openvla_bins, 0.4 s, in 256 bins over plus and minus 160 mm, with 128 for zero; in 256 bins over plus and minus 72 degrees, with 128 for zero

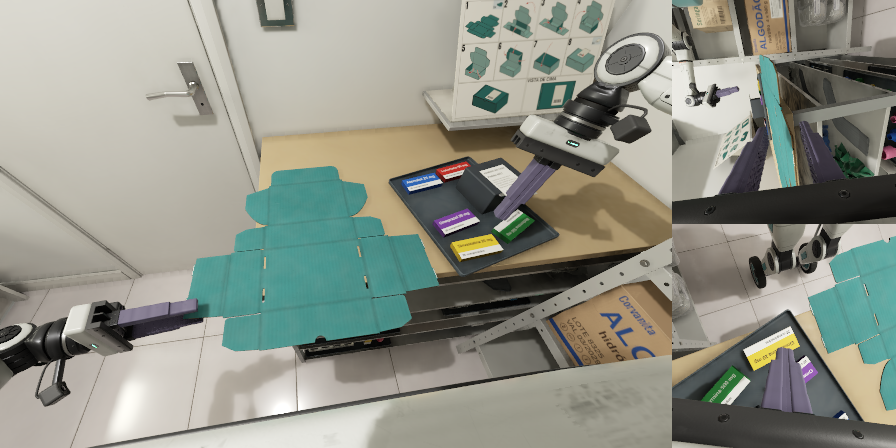R 331 -24 503, -27 74 61, -91 -40 8, 0. L -280 173 501, 93 -11 34, -18 65 73, 44. Base. Head -8 52. Camera 1353, 0 -61 -79

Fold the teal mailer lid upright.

51 162 114 103 137 173 0 82 114 116 106 130 120 87 128 128 128 128 128
